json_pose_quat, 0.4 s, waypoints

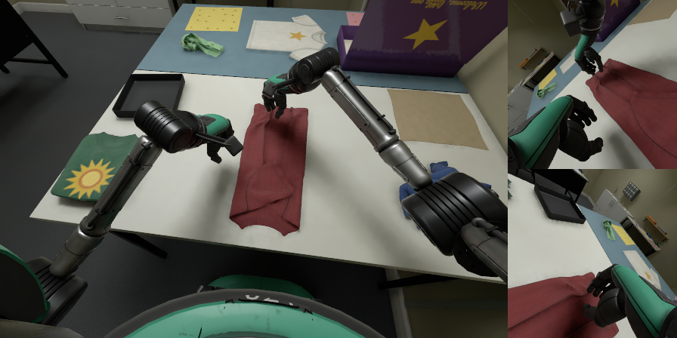R 607 8 857, 3 1 -100, 79 62 3, 20, tips 15 29 124, 21 65 125, 4 65 125, -13 65 122, -28 67 110. L 433 126 873, 4 -1 -100, -97 24 -4, 31, tips 15 -24 124, 21 -70 125, 4 -70 125, -12 -71 122, -28 -72 109. Base. Head 6 51. Camera 122 9 1296, 53 7 -84, 11 -99 -1
{"right": {"position": [0.607, 0.008, 0.857], "rotation": [0.009, 0.438, 0.899, 0.012], "gripper": 0.020, "thumb": [0.015, 0.029, 0.124], "index": [0.021, 0.065, 0.125], "middle": [0.004, 0.065, 0.125], "ring": [-0.013, 0.065, 0.122], "little": [-0.028, 0.067, 0.110]}, "left": {"position": [0.433, 0.126, 0.873], "rotation": [0.012, -0.618, 0.786, -0.016], "gripper": 0.031, "thumb": [0.015, -0.024, 0.124], "index": [0.021, -0.070, 0.125], "middle": [0.004, -0.070, 0.125], "ring": [-0.012, -0.071, 0.122], "little": [-0.028, -0.072, 0.109]}, "base": [0.000, 0.000, 0.000], "head": [0.110, 0.892]}

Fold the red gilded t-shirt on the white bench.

{"right": {"position": [0.620, -0.092, 0.868], "rotation": [0.008, 0.466, 0.885, 0.015], "gripper": 0.021, "ring": [-0.013, 0.066, 0.122]}, "left": {"position": [0.588, 0.121, 0.874], "rotation": [0.014, -0.491, 0.871, -0.016]}}
